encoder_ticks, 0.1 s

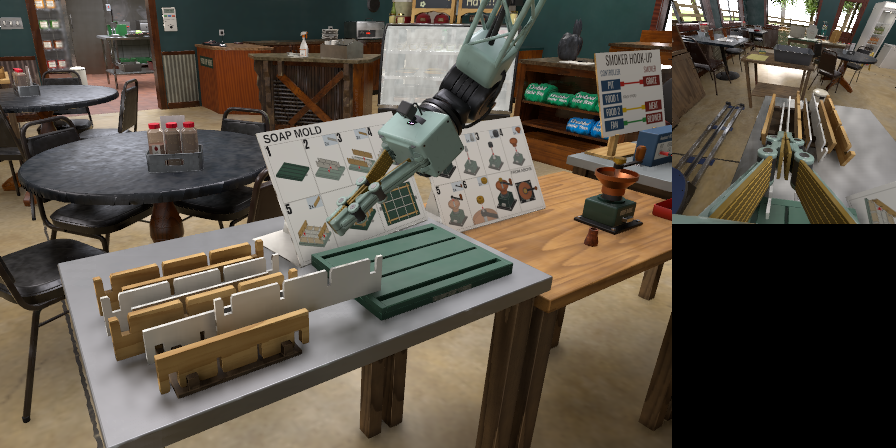R joints 16 46 99 56 70 36, 799 48 180, 0 81 -59, 100 0 0, 0. Torso joints 146. Base. Camera 117 481 510, 79 -49 -38, -52 -85 1
2233,2566,3177,2682,2841,2460,0,146,0,0,2048

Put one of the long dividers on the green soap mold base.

2215,2571,3199,2710,2821,2441,11,146,0,0,2048
